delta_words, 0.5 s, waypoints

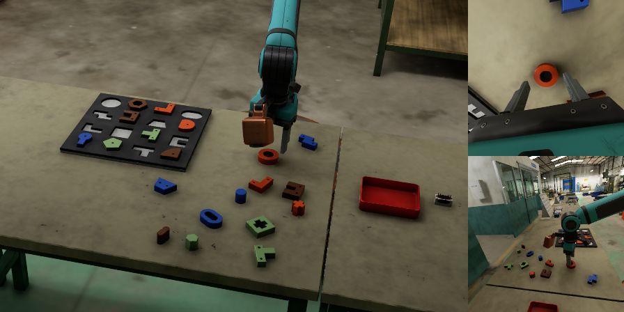R 152 991 1575, 0 100 0, 89 0 -45, 68. Camera 1040, 3 55 84, 100 -6 0

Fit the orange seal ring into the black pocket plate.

R left 1 down 29 tipaway 0
